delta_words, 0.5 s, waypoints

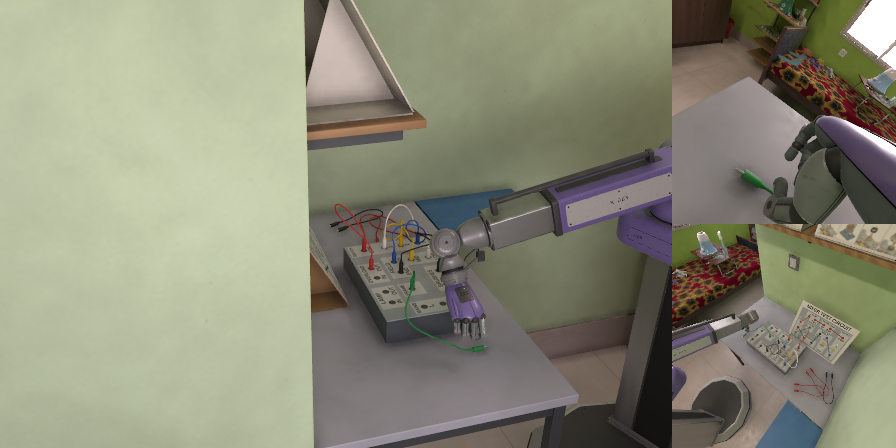R 321 1074 1464, 9 99 6, 31 3 -95, 8, tips 17 28 104, 18 68 105, 6 36 86, -8 31 78, -18 32 70. Base. Camera 1928, 0 47 88, 100 0 0

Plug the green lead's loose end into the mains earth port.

R left 1 down 16 away 7 cw 1i500499500m500500500r500500499l500501501 B500500500
